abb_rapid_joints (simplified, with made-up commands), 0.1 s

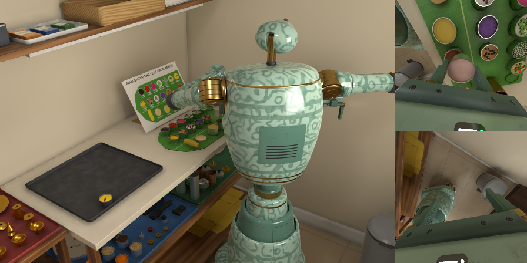R joints 36 87 -44 128 107 -95 70, 339 -389 92, 0 0 -100, 0 -100 0, 110. L joints 66 32 -59 103 117 -136 39, 478 161 108, -1 0 -100, 95 31 -1, 57. Torso joints 304. Base. Camera -1391 404 994, 88 -6 -47, -8 -100 -3
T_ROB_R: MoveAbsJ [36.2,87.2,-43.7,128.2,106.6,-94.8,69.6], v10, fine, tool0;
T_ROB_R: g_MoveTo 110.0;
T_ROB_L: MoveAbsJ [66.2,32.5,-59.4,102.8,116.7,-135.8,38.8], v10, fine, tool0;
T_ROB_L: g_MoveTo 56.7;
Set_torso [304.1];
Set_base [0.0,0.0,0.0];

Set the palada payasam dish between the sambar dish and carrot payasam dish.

T_ROB_R: MoveAbsJ [36.1,87.2,-43.7,128.3,106.6,-94.7,69.5], v10, fine, tool0;
T_ROB_L: MoveAbsJ [68.2,25.0,-60.2,94.8,113.9,-135.2,36.5], v400, fine, tool0;
T_ROB_L: g_MoveTo 46.8;
